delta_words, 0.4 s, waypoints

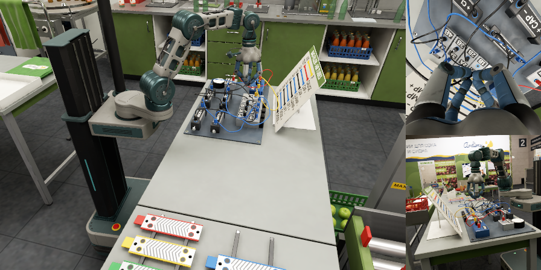R 203 566 1215, 3 100 -8, 32 7 94, 10, tips 0 -19 155, 11 0 151, 0 10 151, -18 0 155. Base. Camera 1584, 0 59 81, 100 1 0

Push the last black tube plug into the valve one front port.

R right 20 down 20 away 25 tipnear 15 ccw 3 tipright 8 close 10t501509496i495500497m500495497r513497493 B501500500
